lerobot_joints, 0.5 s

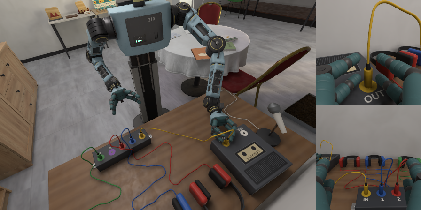R joints -50 18 -2 134 36 10 65, 397 -219 190, 99 16 3, 16 -99 0, 112, tips 19 -66 131, 19 66 131, -19 66 131, -19 -66 131. L joints 61 25 -113 57 112 48 70, 691 143 102, 95 -32 3, -32 -95 0, 23, tips 19 20 131, 19 -20 131, -19 -20 131, -19 20 131. Torso joints 732. Base. Camera 943 -217 661, -70 20 -69, 35 93 -9
{"right_j1.pos": -50.3, "right_j2.pos": 17.8, "right_j3.pos": -1.6, "right_j4.pos": 134.3, "right_j5.pos": 35.6, "right_j6.pos": 10.2, "right_j7.pos": 64.9, "right_grip.pos": 100, "right_thumb_x.pos": 18.9, "right_thumb_y.pos": -66.2, "right_thumb_z.pos": 131.3, "right_index_x.pos": 18.6, "right_index_y.pos": 66.2, "right_index_z.pos": 131.1, "right_middle_x.pos": -18.6, "right_middle_y.pos": 66.3, "right_middle_z.pos": 131.1, "right_ring_x.pos": -18.6, "right_ring_y.pos": -65.9, "right_ring_z.pos": 131.0, "left_j1.pos": 61.1, "left_j2.pos": 25.4, "left_j3.pos": -112.5, "left_j4.pos": 56.5, "left_j5.pos": 111.6, "left_j6.pos": 48.0, "left_j7.pos": 70.2, "left_grip.pos": 21, "left_thumb_x.pos": 18.8, "left_thumb_y.pos": 19.9, "left_thumb_z.pos": 131.3, "left_index_x.pos": 18.6, "left_index_y.pos": -19.6, "left_index_z.pos": 131.2, "left_middle_x.pos": -18.6, "left_middle_y.pos": -20.0, "left_middle_z.pos": 131.4, "left_ring_x.pos": -18.6, "left_ring_y.pos": 20.0, "left_ring_z.pos": 131.2, "t1.pos": 731.8, "forward.pos": 0.0, "left.pos": 0.0, "turn_left.pos": 0.0}

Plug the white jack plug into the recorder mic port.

{"right_j1.pos": -50.3, "right_j2.pos": 17.8, "right_j3.pos": -1.6, "right_j4.pos": 134.3, "right_j5.pos": 35.6, "right_j6.pos": 10.2, "right_j7.pos": 64.9, "right_grip.pos": 100, "right_thumb_x.pos": 18.8, "right_thumb_y.pos": -65.5, "right_thumb_z.pos": 130.9, "right_index_x.pos": 18.6, "right_index_y.pos": 66.5, "right_index_z.pos": 130.8, "right_middle_x.pos": -18.6, "right_middle_y.pos": 65.6, "right_middle_z.pos": 130.6, "right_ring_x.pos": -18.6, "right_ring_y.pos": -65.8, "right_ring_z.pos": 130.6, "left_j1.pos": 69.7, "left_j2.pos": 41.8, "left_j3.pos": -118.2, "left_j4.pos": 82.6, "left_j5.pos": 117.2, "left_j6.pos": 41.5, "left_j7.pos": 43.1, "left_grip.pos": 22, "left_thumb_x.pos": 18.8, "left_thumb_y.pos": 20.5, "left_thumb_z.pos": 131.3, "left_index_x.pos": 18.6, "left_index_y.pos": -20.4, "left_index_z.pos": 131.2, "left_middle_x.pos": -18.6, "left_middle_y.pos": -20.2, "left_middle_z.pos": 131.7, "left_ring_x.pos": -18.6, "left_ring_y.pos": 20.7, "left_ring_z.pos": 131.2, "t1.pos": 731.8, "forward.pos": 0.1, "left.pos": -0.1, "turn_left.pos": 0.0}
